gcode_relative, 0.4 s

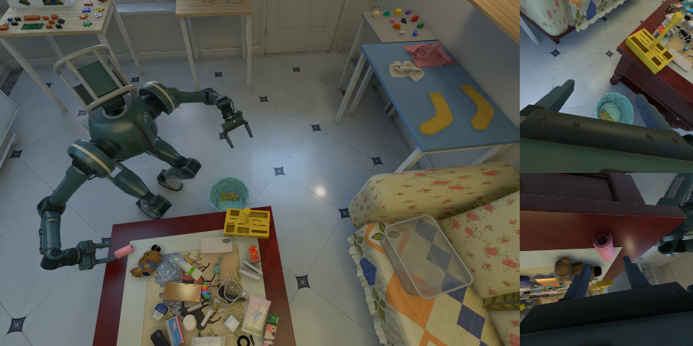R 249 -468 580, 36 56 -75, -83 55 1, 57. L 492 277 711, 65 -29 -70, -41 -91 0, 110. Base. Camera 939 -422 1738, -22 47 -85, 88 47 3

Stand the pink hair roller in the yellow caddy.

T1 G91 G1 X8.8 Y14.6 Z-33.1
